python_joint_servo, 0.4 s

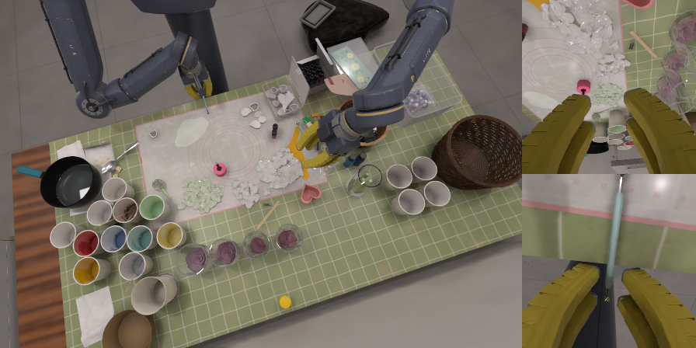R joints 32 15 -98 132 86 -140 -30, 166 -3 1, 0 0 -100, 26 -97 0, 21. L joints 70 66 -72 105 127 -85 -22, 550 340 258, 8 -47 -88, 99 16 0, 31. Camera 795 225 931, -29 -1 -96, 5 100 -3
right.servo_j([0.563, 0.261, -1.718, 2.306, 1.500, -2.451, -0.519])
right.gripper.move(0.021)
left.servo_j([1.226, 1.159, -1.262, 1.825, 2.220, -1.478, -0.389])
left.gripper.move(0.031)

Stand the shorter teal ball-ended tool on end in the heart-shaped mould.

right.servo_j([0.558, 0.264, -1.716, 2.301, 1.488, -2.443, -0.531])
right.gripper.move(0.000)
left.gripper.move(0.030)
